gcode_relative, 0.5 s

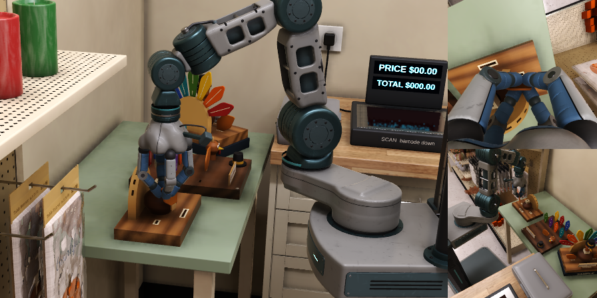R 476 -72 111, -1 -2 -100, 97 23 -1, 5, tips 0 -12 156, 12 0 156, 0 12 156, -12 0 156. Camera 461 1396 721, -7 -94 -33, -100 6 4

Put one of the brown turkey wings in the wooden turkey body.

G91 G1 X20.8 Y12.8 Z-13.0 A-2.1 B1.5 C15.7 S0.0
